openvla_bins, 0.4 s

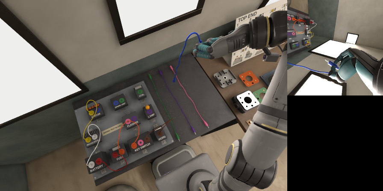R 146 -133 411, -46 -35 82, -82 52 -23, 1, tips 15 29 90, 15 47 92, 6 38 53. Base. Camera 901, -6 -36 -93

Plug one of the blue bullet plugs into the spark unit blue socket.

29 180 115 134 94 71 0 128 128 128 128 128 128 128 128 128 128 128 128
